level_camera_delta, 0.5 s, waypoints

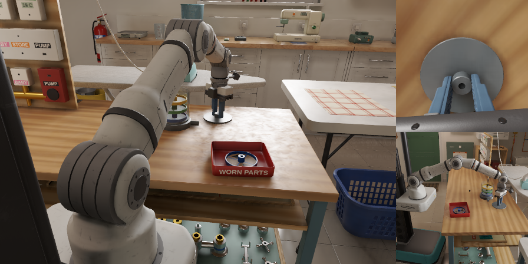R 87 408 1045, 0 100 0, 65 0 -76, 26. Base. Camera 431, 1 43 90, 100 -2 0

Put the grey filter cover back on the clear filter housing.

R498444499501496500475 B500500500
